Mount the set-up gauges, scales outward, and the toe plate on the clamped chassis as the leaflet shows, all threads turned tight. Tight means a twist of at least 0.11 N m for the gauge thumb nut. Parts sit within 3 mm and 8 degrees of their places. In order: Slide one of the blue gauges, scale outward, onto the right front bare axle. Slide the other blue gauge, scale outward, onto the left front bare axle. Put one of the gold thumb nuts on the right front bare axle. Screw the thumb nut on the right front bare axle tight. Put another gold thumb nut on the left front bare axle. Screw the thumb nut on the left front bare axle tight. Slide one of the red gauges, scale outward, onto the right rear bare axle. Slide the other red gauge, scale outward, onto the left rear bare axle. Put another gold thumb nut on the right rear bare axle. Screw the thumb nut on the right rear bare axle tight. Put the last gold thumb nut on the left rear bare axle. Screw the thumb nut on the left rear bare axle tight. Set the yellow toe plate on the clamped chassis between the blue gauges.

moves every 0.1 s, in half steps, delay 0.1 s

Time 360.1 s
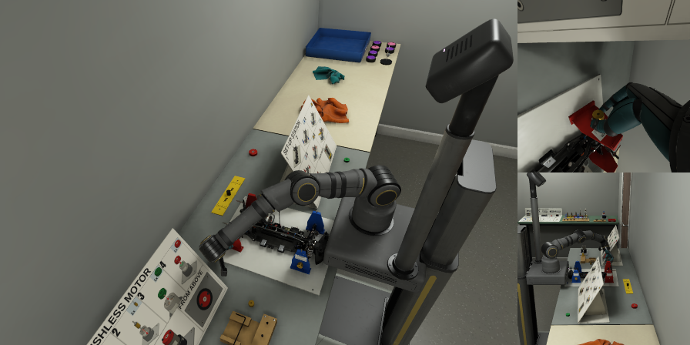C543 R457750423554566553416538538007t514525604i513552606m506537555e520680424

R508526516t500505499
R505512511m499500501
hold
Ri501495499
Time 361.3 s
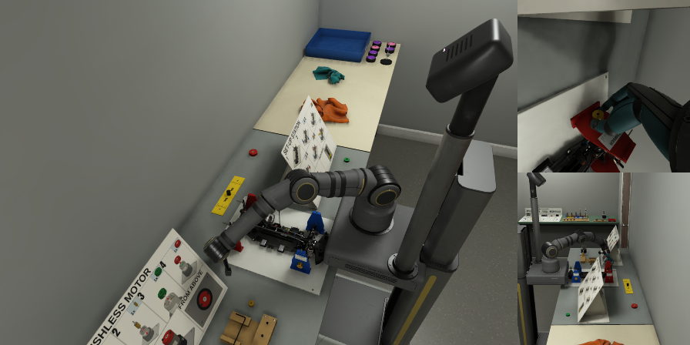C543 R458754427553565555415538536008t513525605i513552606m505537555e520680425

R504498509
R504500509501500502500
R504498509504500509500
R506498508509500520500
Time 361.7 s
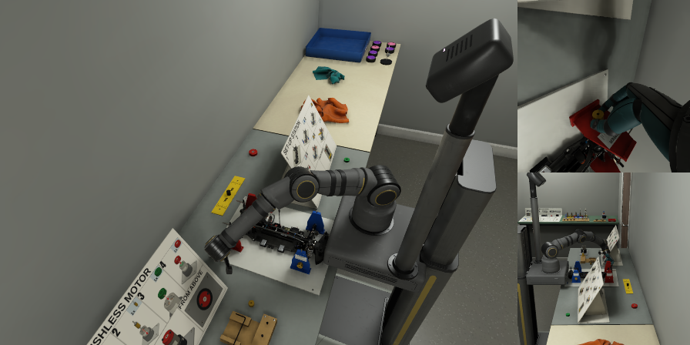C543 R459754428552565556414537537008t513525605i513552606m505537555e520678426

R507496506516500539500
R508496503524500555500
R508496498529500570500
R510498498532500578500
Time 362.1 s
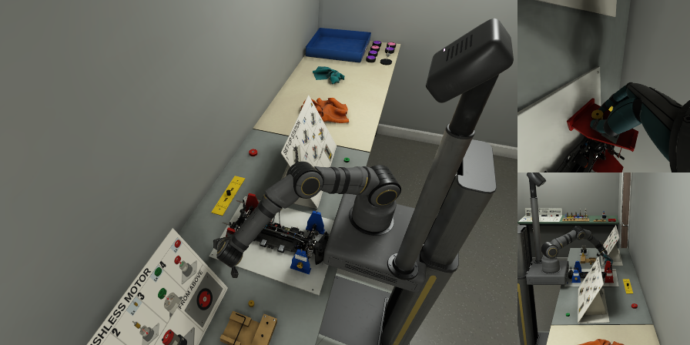C543 R459754429532569565408505540008t513525605i513552606m505537555e523671422

R510498498532500578500t501506498i500494498
R508500498529500570500
R506500499522500556500
R504502500516498539500i501495499
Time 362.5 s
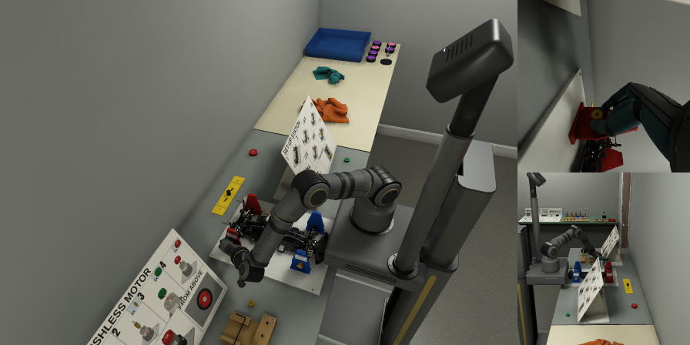C543 R460754429504565576415463537008t513524604i513552605m505537555e525672415

R503502501508500523500
hold
hold
hold
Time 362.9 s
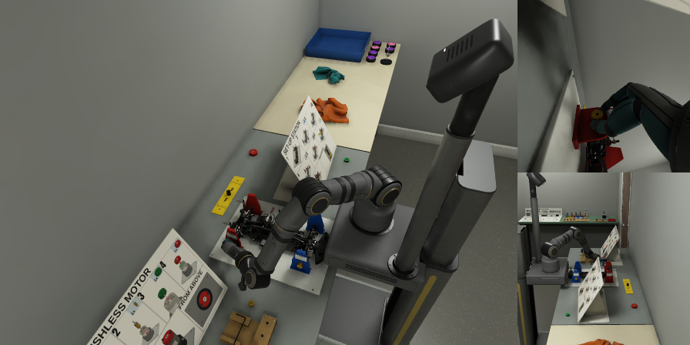C543 R460754429496561579421450534008t513525604i513552606m505537555e526676411

R500500500
R499500498
R498500496
R497500495
Rt502506499i500493498
Rt503507499i501492498
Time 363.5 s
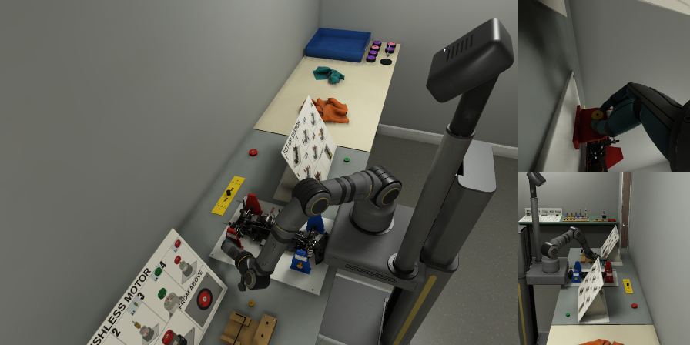C543 R460754428496561579421450534008t512525604i513552606m505537555e526677410

Rt503509498i501491497m500500499
Rt503510498i501490497
Rt503511497i502489496m500500498
Rt503509498i502491497m500500499
Rt501503499i500497499m500500501
Rt500499500i500501500m500500501
Rt500498500i500501500
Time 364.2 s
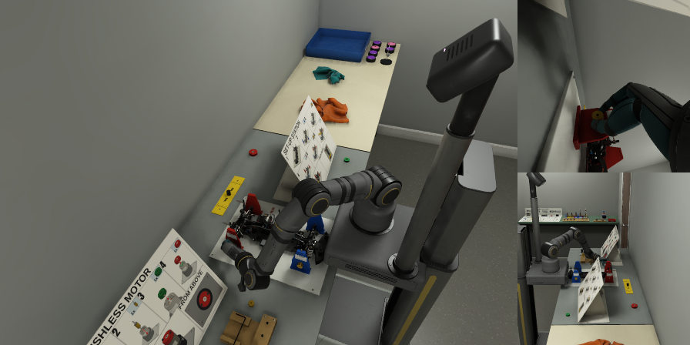C543 R459754428496561579421450534008t512525604i513553606m505537554e526677410

Ri500502500
Rt501498500i500502500
Rt501495500i500506500m500500501
Rm500500502
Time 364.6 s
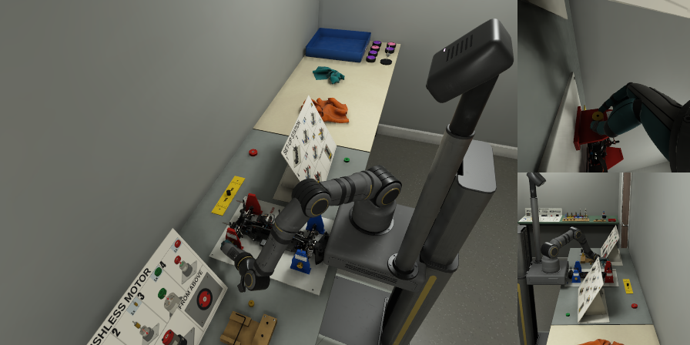C543 R459754428496561579421450534013t512522604i513556606m505537554e526677410

Rt500497500m500498504
Rm500500505
R499498503499498498500m500500505
R501496506491496491500m500500502
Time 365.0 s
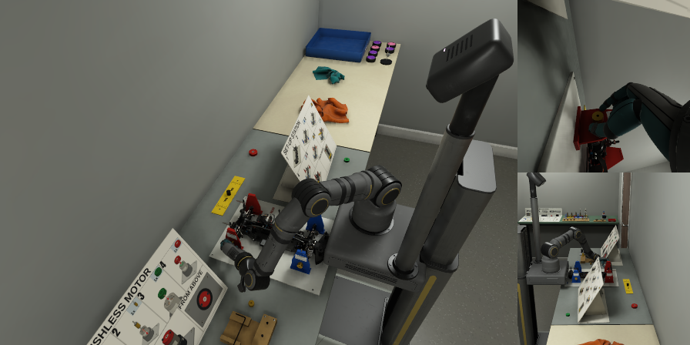C543 R459754428496561579420450534017t513519604i513560606m505536560e526676410

R502494508481492483500m500500502
R500494509471492467500m500500502
R497494508465494455500
R493494508458496440500
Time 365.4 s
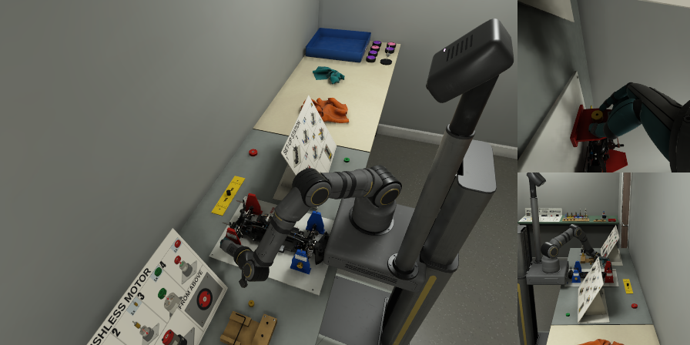C543 R460754429504572570412470537017t513518604i513560606m505536562e526668417

R490494507451498430500
R489496510448500423500
R489500510446502419500t500503500i500496500
R492502511451504426500t500505500i500493500
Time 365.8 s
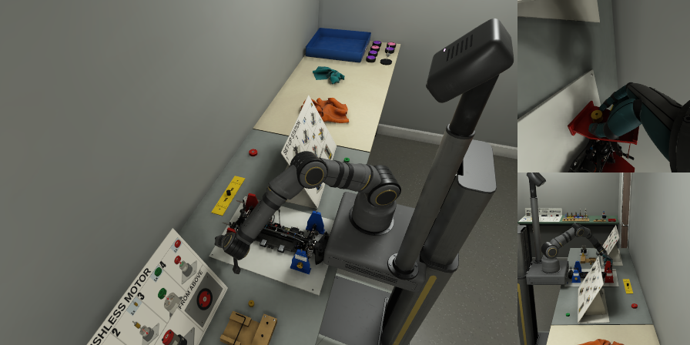C543 R459754429534580550409515539017t513519604i513560606m505536562e525665427

R493502508457504436500t500505500
R497502508465506455500t500505500i500494500
R499502507474506473500t500504500
R503498505489506501500t500500499i500497499
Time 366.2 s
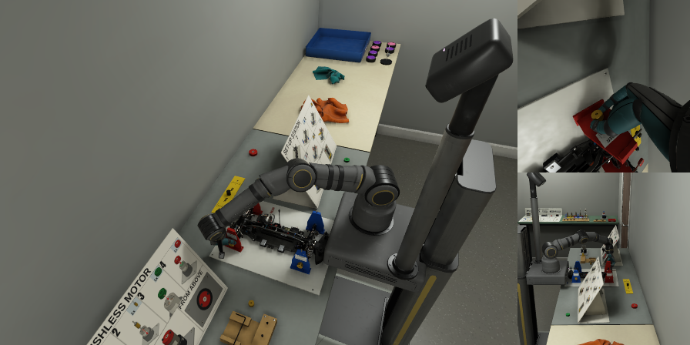C543 R459754429565571527424557531008t513524605i513553606m505536562e519680436

R507496501507502528500t501507498i502489497m500500499
R510492498524500560500t501515495i503483494m500500497
R513490494535500583500t502521492i504477490
R515490490544500601500t502521492m500500497e555404425
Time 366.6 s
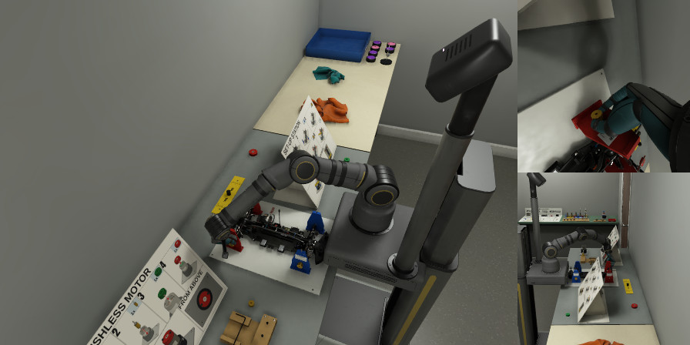C543 R459754429549581532414537536006t513525604i514551606m505536561e522671437

R515494490546500611500i503477490m500500497
R516498492544498612500i504477490
R514502493541498605500t502518494i503479491m500500497
R511504495537496591500t502516495i502481492
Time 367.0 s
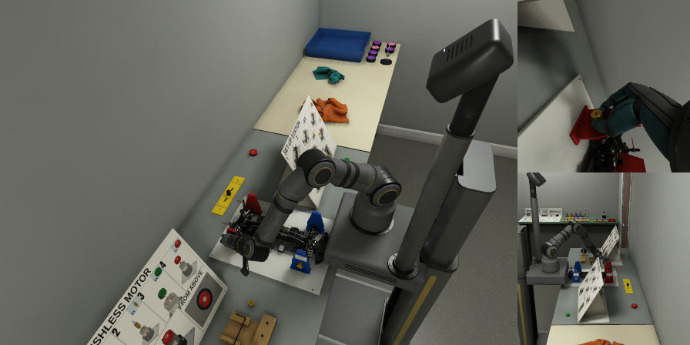C543 R460754429493583555413468537005t513526604i514552606m505536557e529660422

R510504498530498572500t502512497i503486495
R504500498514498535500t501505499i501495499m500500501
R497498499498500496500t500500499i499501500
R494494501484500461500t500499500i499501500
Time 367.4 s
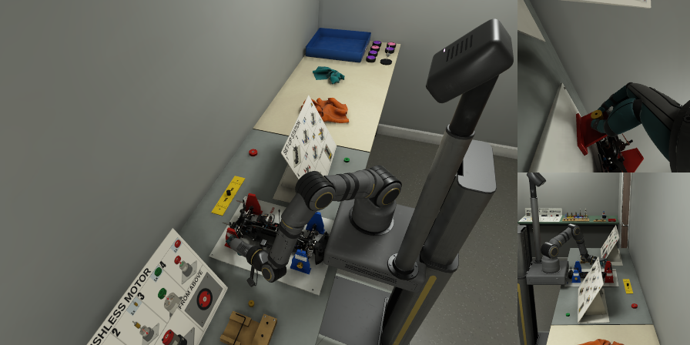C543 R460754429465566566431434529007t513525604i514552606m505537556e528670410

R490492502474500437500t500499500i500502500
R488492503467500421500t500499500i500502500
R486492504462500412500t500496500i500506500m500500501
R486494507458500403500t501494500i500506499m500500502
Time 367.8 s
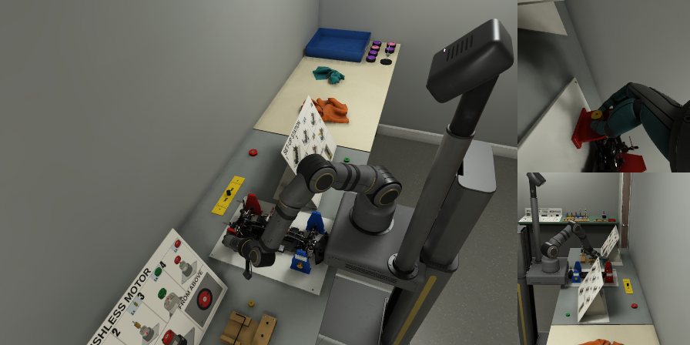C543 R460754429495584555412470538010t512523604i513555606m505537557e529661419

R486498509456498397500t500502500i500496499m500500505
R487502510456498403500t500505500
R491506509459498413500i500495500
R494506507468498433500t500504500i500497500
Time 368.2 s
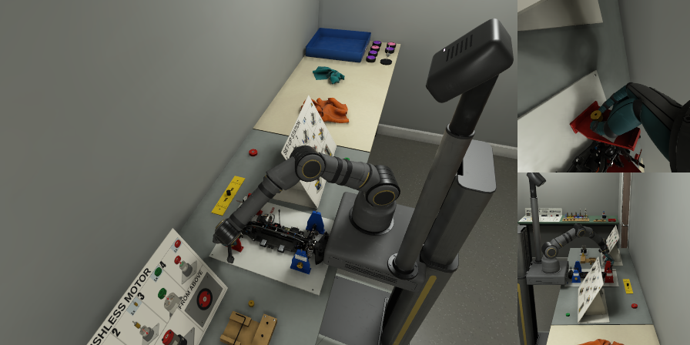C543 R459754429546583533413534537009t513523604i513553605m505536562e525665433

R498504505479498455500t500502500
R502500504495498489500t501510497i502489496m500500499
R507496501509500520500t502518493i503481492m500500497
R510492498524500555500t502521492i504479491
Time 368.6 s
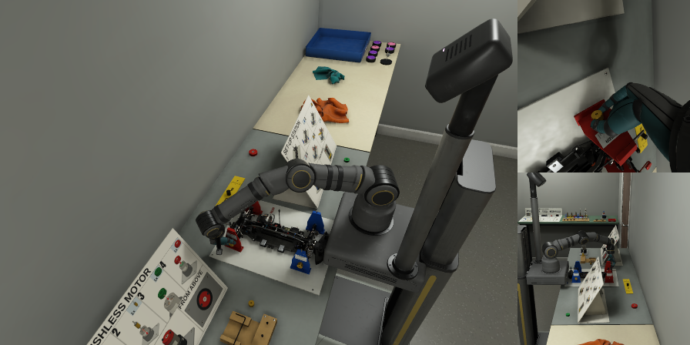C543 R459754429562574526422554532006t513526604i513552605m505537561e520676436

R513490494534500581500t502521492i504479491m500500497
R514490493544500601500m500500497
R516494492546500611500
R516498492546498611500m500500497
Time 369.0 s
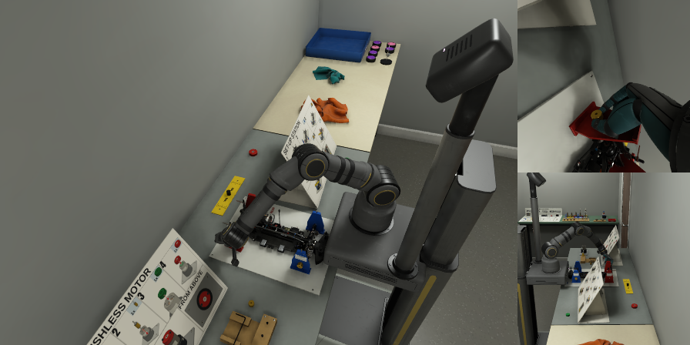C543 R459754429523587543408505539005t513526604i513551605m505537557e526662431

R514502493542498606500
R511504495537496591500
R508506498531496574500t502517494i503482493m500500498
R504502498516498539500t501507498i501492498m500500499
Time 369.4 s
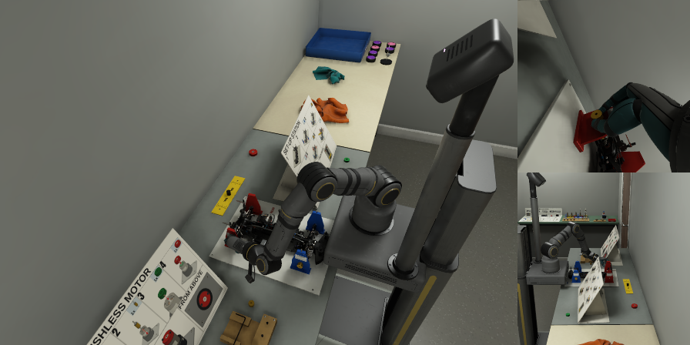C543 R460754429469570565427439530006t513526604i513551605m506537555e529668411

R498498501500500500500t501500500i500501500m500500501
R493494503485500463500t500499500i500501500
R490492502475500439500t500499500i500502500
R488492503468500422500t500499500i500502500
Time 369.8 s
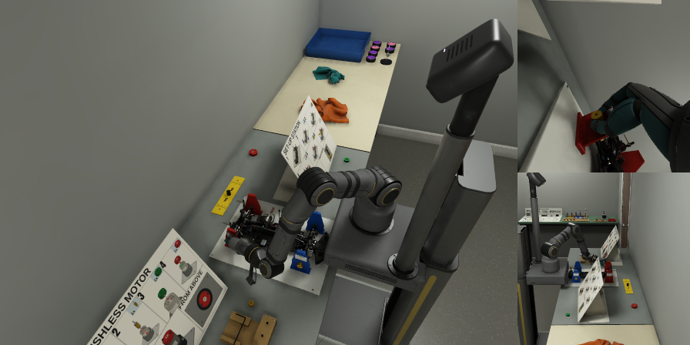C543 R460754429474573563423445532009t513524604i513553605m506537555e529667412

R488492503462500412500t500496500i500504500
R487494506459500404500t500496500i500505500m500500502
R486498509456500399500t500502500i500499500m500500507
R487502510456498402500t500505500i500496500
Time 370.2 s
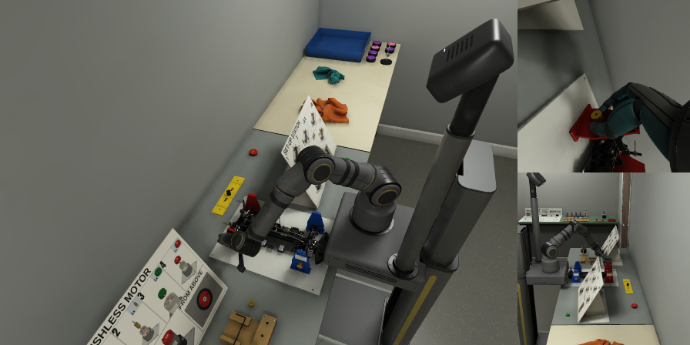C543 R459754429519587545408500539014t512520604i513557605m506537557e529659425

R489506510458498411500
R494506507467498431500t500504500i500496500
R498504505477498451500t501504499i501496499
R502500504492500484500t501513496i502488496m500500497
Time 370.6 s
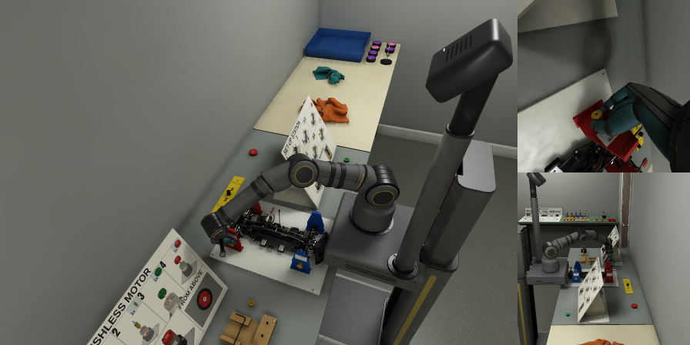C543 R459754429561575526422553533008t513525605i513553605m506537562e521674436

R505496502508500516500t502520493i503481492
R510492498523500553500t502520492i503480491
R511490495535500579500t502521492i504480491m500500497
R514492493543500599500i504480492
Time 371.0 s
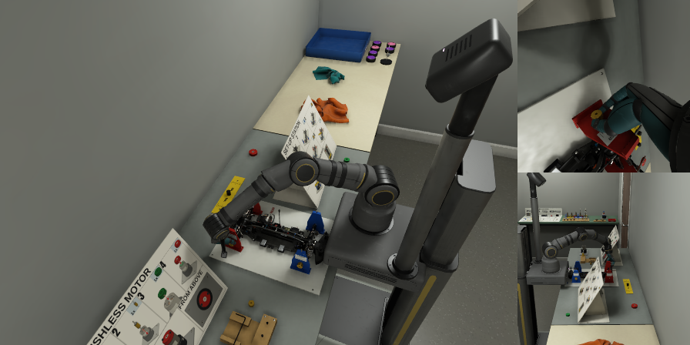C543 R459754429551580531415540536005t513527604i513552604m506537560e521672436

R514494491546500611500m500500497
R514498493544498612500m500500497
R514502493542498606500
R512506497537496593500
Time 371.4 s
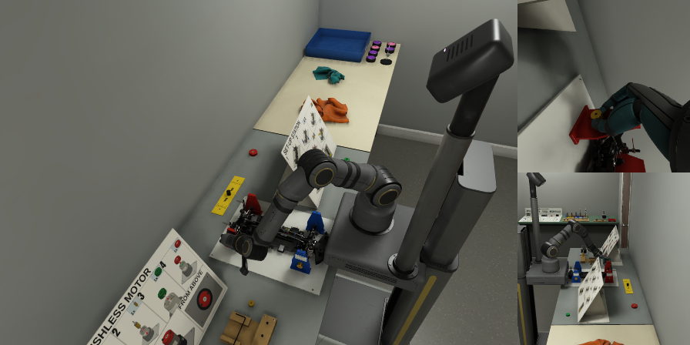C543 R460754429495584554412471538005t513526604i513551605m506537556e530659421

R509506500532498578500m500500498e494578421
R505506502520498552500
R502502504511500528500
hold
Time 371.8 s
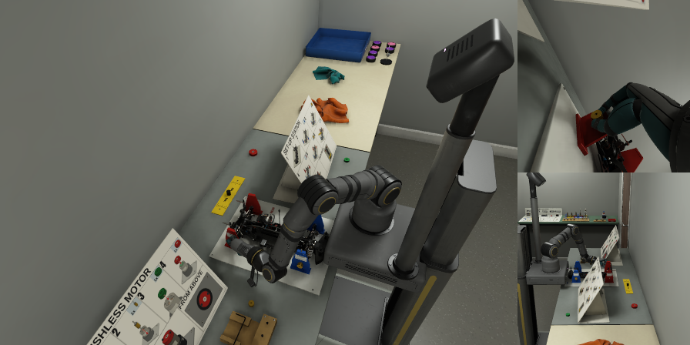C543 R460754429461563567434430527005t513526604i513551605m506537554e529672406

R499500503
hold
Rt502519493i503483493m500501499
Rt501509497i501492497
Rt500499500i499500500m500499500
Rt500499500i500501500m500499501
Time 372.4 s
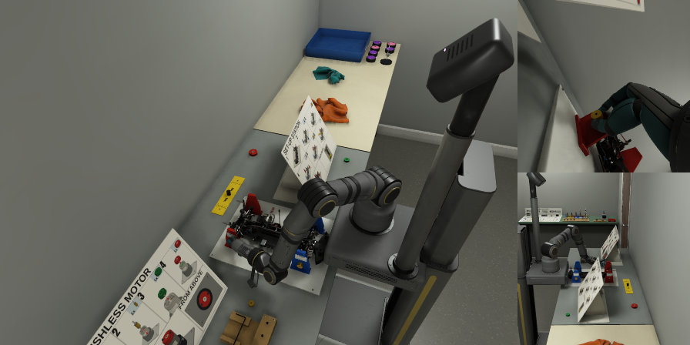C543 R460754429461562568435429527008t512524604i513552605m506537553e529672406

Rt500499500i500501500
Rt500499500i500502500
Rt500497500i500504500
Rt500494500i500506500m500500504
Ri500504500m500500505
Rt501498500m499500505
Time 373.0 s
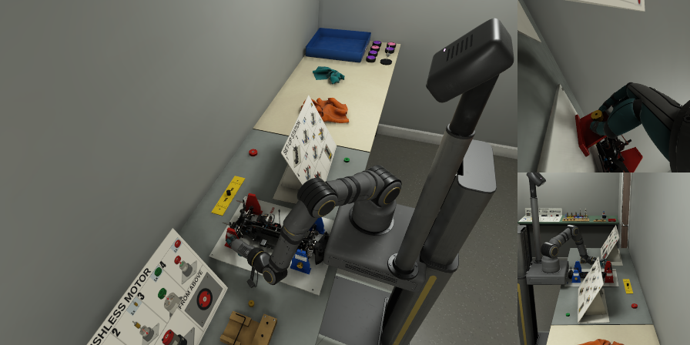C543 R460754429461562568435429527015t512520604i513558605m506537556e529672406

Ri500501500m499500505
R501504502
R500512500m500500502
R504510498m500500501
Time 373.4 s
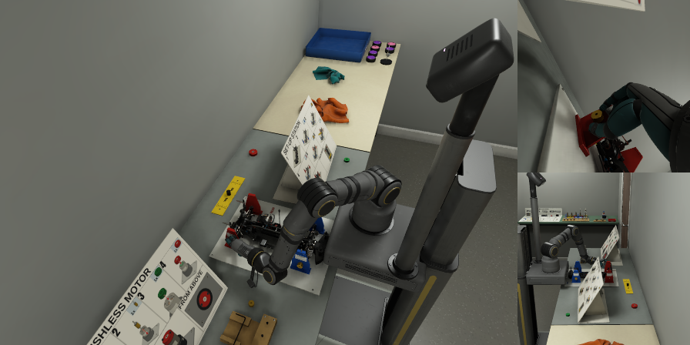C543 R460755429461562568435429527017t513519604i513560605m505536561e529673406

R505502497
R510494498
R513492498
R514492498
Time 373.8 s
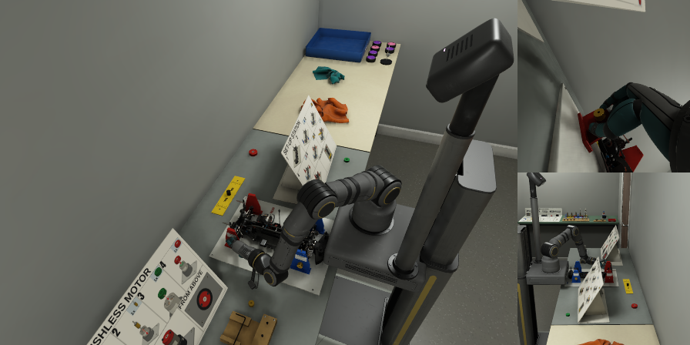C543 R461755428461562568435429527017t513519604i513560605m505536562e529673406

R514494496
R514498496
R514502496
R512500497
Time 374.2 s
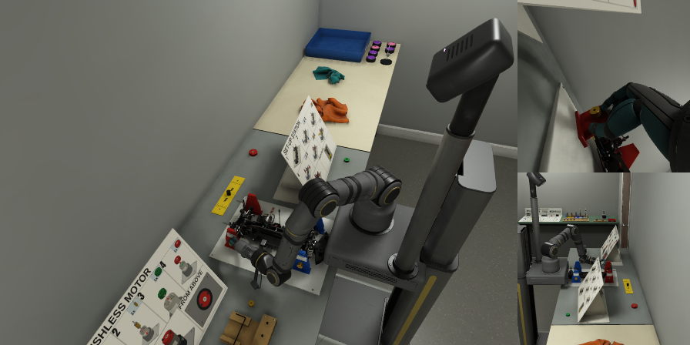C543 R464754427461562568435429527017t513519604i513560605m505536562e530672405

R512496497
R494480505
R467460515
R460460519
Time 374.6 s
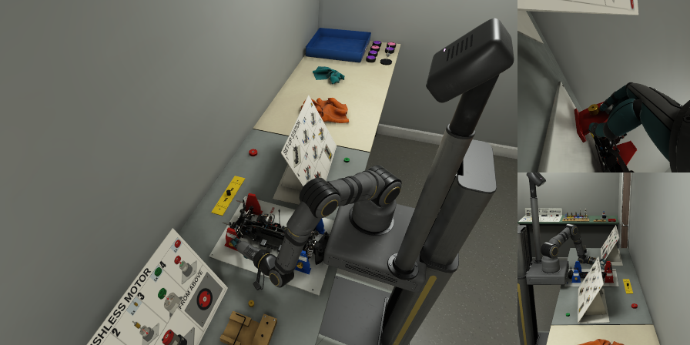C543 R464753427461562568435429527017t513519604i513560605m505536562e531669406

R473480513
R490502507
R497514504
R499516503
